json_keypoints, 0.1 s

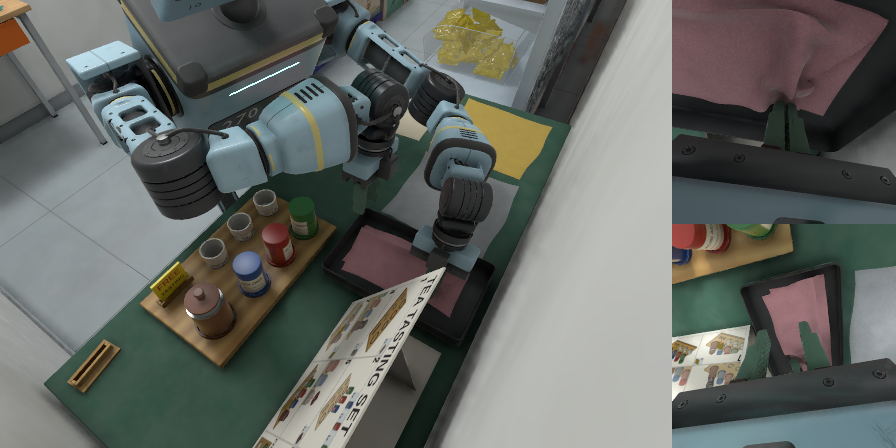R 475 -3 167, 4 -14 -99, -27 95 -15, 35. L 644 12 31, 10 -36 -93, 96 27 0, 2. Base. Camera 833 -352 729, -49 38 -78, 65 76 -4
{"right": {"points": [470.5, 14.3, 285.7, 482.2, -29.3, 171.1, 467.4, 23.4, 163.0]}, "left": {"points": [631.6, 55.1, 142.1, 654.4, 15.4, 30.6, 633.1, 9.4, 30.6]}, "base": [0.0, 0.0, 0.000]}

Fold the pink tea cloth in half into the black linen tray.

{"right": {"points": [470.5, 14.3, 285.7, 482.2, -29.2, 171.1, 467.4, 23.4, 163.0]}, "left": {"points": [635.9, 54.9, 149.1, 657.6, 14.8, 37.6, 638.4, 9.5, 37.6]}, "base": [-0.1, 0.0, 0.000]}
